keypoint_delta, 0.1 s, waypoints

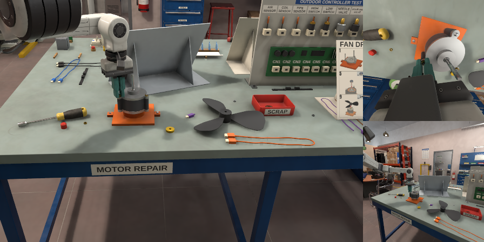R -198 492 1014, 1 100 -1, 87 0 49, 9. Base. Camera 1479, 2 51 86, 100 -4 0

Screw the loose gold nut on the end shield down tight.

R501500500505501510492501495 B500500500
